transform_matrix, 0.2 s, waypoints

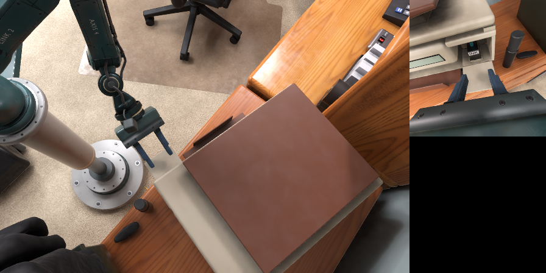R 359 -139 113, 41 -68 -61, -86 -52 0, 46. Camera 429 -324 845, 7 30 -95, 99 -10 4
matrix: 0.316 -0.857 0.408 0.359 -0.525 -0.516 -0.677 -0.139 0.790 0.000 -0.613 0.113; gripper: 0.046

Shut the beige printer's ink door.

matrix: 0.356 -0.857 0.373 0.341 -0.594 -0.516 -0.618 -0.110 0.722 -0.002 -0.692 0.104; gripper: 0.054
